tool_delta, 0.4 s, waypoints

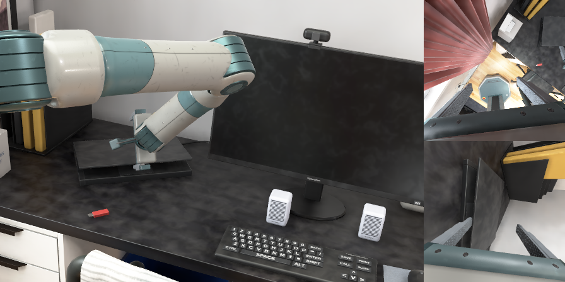R -166 738 1446, -25 51 82, -15 -86 49, 128. L -619 391 1106, 0 100 0, 90 0 44, 128. Camera 851, 3 44 90, 100 -7 0

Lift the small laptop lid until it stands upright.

R500510515499500500500 L501500500500500500500
